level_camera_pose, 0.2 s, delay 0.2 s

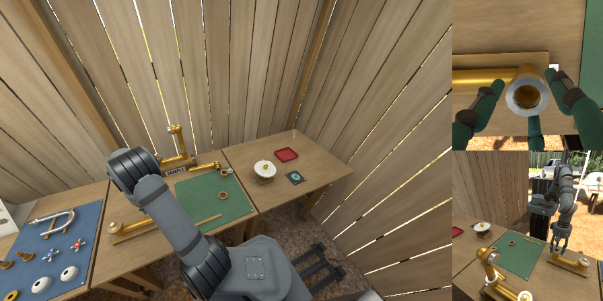R -354 702 357, -1 100 0, 45 0 89, 62. Base. Camera 810, 0 66 75, 100 0 0
R411676339499600500545500589062 B500500500

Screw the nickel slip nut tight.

R412676339499600500481500598062
